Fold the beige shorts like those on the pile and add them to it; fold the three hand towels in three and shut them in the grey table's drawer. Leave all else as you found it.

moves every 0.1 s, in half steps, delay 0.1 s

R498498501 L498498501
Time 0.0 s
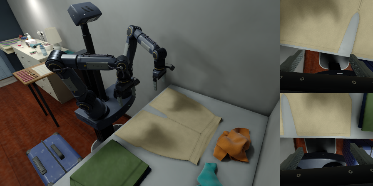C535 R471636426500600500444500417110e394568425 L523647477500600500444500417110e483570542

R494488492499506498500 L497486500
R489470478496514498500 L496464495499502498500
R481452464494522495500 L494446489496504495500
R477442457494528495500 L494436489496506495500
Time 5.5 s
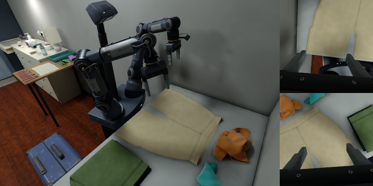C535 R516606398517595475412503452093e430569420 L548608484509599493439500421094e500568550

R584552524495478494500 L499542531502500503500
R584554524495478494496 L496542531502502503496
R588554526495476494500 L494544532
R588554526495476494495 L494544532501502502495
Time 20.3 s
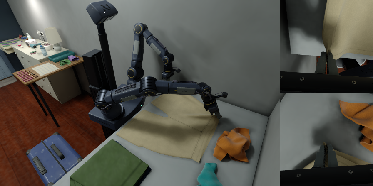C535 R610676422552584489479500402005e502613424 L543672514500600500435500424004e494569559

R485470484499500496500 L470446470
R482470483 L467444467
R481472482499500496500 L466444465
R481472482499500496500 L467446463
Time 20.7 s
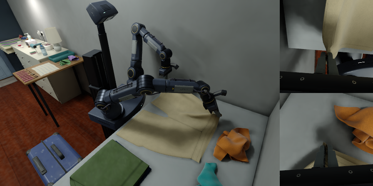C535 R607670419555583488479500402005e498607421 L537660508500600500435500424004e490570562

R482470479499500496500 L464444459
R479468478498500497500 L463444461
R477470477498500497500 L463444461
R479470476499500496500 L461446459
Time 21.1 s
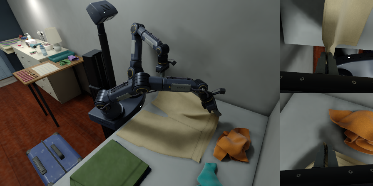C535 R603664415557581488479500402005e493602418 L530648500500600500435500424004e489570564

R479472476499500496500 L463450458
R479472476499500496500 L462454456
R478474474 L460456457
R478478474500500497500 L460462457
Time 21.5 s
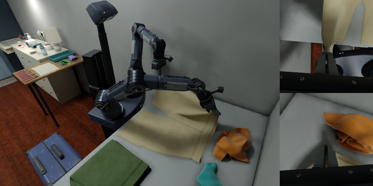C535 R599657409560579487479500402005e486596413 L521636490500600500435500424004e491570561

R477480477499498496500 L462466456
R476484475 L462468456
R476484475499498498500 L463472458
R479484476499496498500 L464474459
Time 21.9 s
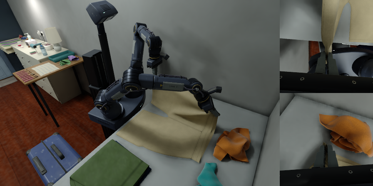C535 R595654404561578488480500402005e482593411 L515630481500600500435500424004e494569557

R479486476499496498500 L464476459
R480488477500496497500 L467480463
R479490478 L468482464
R482490479499498498500 L470484467
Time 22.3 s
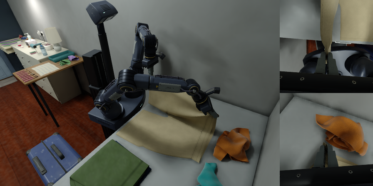C535 R590651399562577489483500402005e477591407 L508625473500600500435500424004e497568550

R484492482499498498500 L474486472
R490496490 L482492483
hold
hold
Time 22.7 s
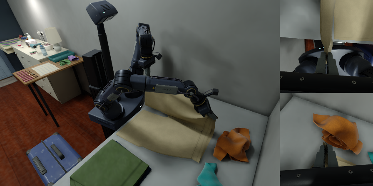C535 R587650395563577490484500401005e473590405 L503622467500600500435500424004e499567545

R500498503499500498500
R498498501
hold
hold
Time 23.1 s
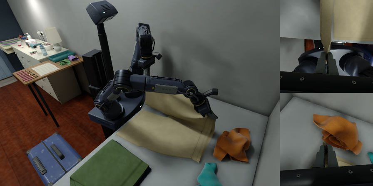C535 R587650395564577490484500401005e473590405 L503622467500600500435500424004e499567545

hold
hold
hold
hold
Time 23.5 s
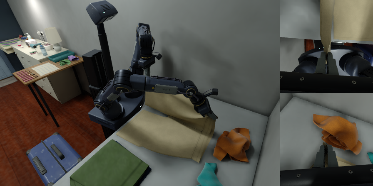C535 R587650395564577490484500401005e473590405 L503622467500600500435500424004e499567545

hold
hold
hold
hold
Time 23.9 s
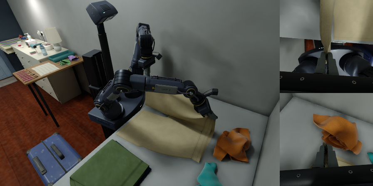C535 R587650395563577490484500401005e473590405 L503622467500600500435500424004e499567545

hold
hold
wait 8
R488504487503500498500 L490502490503500498500
R477510473509500496500 L480506477508500494500
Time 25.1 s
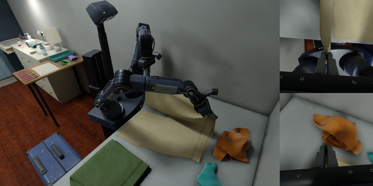C535 R587650395563577490484500401005e473590405 L503622467500600500435500424004e499567545

R467516460512502493500 L473510468510500490500
R465518457514502492500 L472514466510500490500
R462524456514500492500 L471516465510500490500
R462528456517500492500 L469520463513500490500
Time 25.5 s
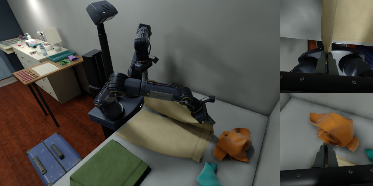C535 R581653388567575495483508402005e466591398 L498625460506600506435509424004e500567535

R463532455517500492500 L471522462513500490500
R463536455517502492500 L471526462512500489500
R464542459515502494500 L469530463512500489500
R465546461514500495500 L469534463511500492500
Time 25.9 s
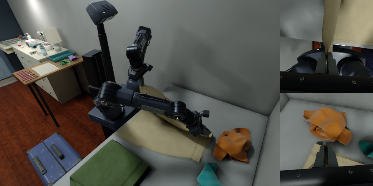C535 R573661377571570504483523404005e456598385 L492631451515598517437522426004e499569516

R469548463512500496500 L472534466510500493500
R472552466510500497500e473552455 L473536468508500491500
R474550472510500497500 L477536473508500491500
R476548475510502497500 L479536476508500494500
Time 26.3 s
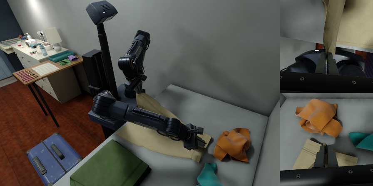C535 R566672369573568511484532406005e450608376 L486638443521595524438531428004e495573502

R482544479508502497500 L482534479506500495500
R486538485506500498500 L485528484505500496500
R491522492 L491516492503500498500
hold
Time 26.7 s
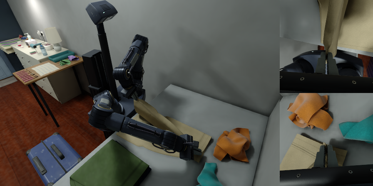C535 R563681365574566514484537409005e448614372 L483645438524593528440537429004e493576495

L498500504
hold
hold
hold
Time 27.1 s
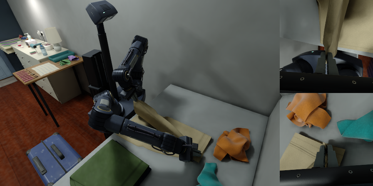C535 R562682364574566514484538409005e447615371 L482646438524593528440537429004e493576494

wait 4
R501504502
R500510500500500500531
R497508500
R496504498
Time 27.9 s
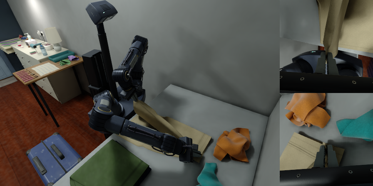C535 R562683364574566515484538409005e447616371 L482646438524593528440537429004e493576494

hold
hold
hold
hold
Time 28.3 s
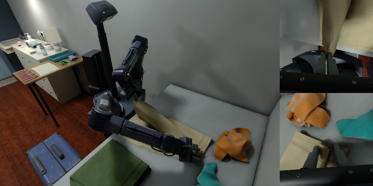C535 R562683364574565515485538409035e447616371 L482646438524593528440537429004e493576494

hold
hold
hold
hold
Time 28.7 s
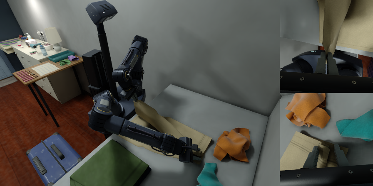C535 R562683364574565514485538409035e447616371 L482646438524593528440537429004e493576494

R492496496501502502503
R486486491501502502507
R483474488500500500500
R483466490498498501507
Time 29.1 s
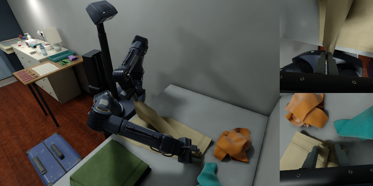C535 R560681362574566514484538409042e446616371 L482646438524593529440537429004e493576494

R480464490497496502500
R476464491492492503503
R472464489486484508500
R472464489482478513503
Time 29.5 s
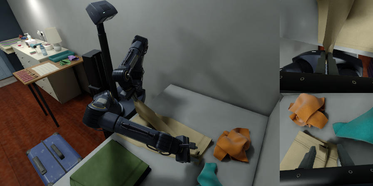C535 R555673359571569515489532406049e441610373 L482646438524593528440537429004e493576494

R469462489481474514500 L500498503
R465462487478474514503
R465460487478472514500
R464460489478472514503
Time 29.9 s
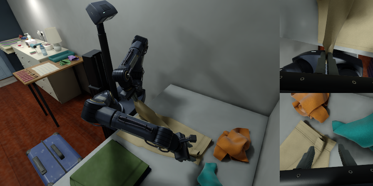C535 R548665356560578517505517402055e441606375 L482646438524593529440537429004e493576494

R466456491476474515500
R466452495476474515500
R470450503479472516500
R469450506484470515500
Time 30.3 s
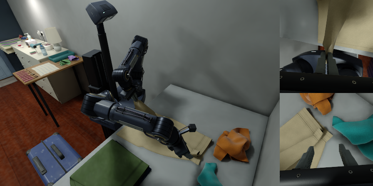C535 R542657354550586514521504402058e441601378 L482646438524593529440537429004e493576494

R471444512488468514500
R472444513491470512503
R472442516493470510500
R472442516496470511500
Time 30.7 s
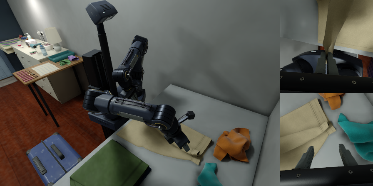C535 R536646356538591516542499409058e443598381 L482646438524593529440537429004e493576494

R475442517496472511500
R476446518494476509500e519498506
R478450517496478508500e516498508
R478456514496480508500e519496508
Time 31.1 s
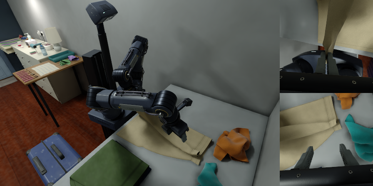C535 R530634359528594519560499420061e446596383 L482646438524593529440537429004e493576494

R487472510
hold
hold
hold
hold
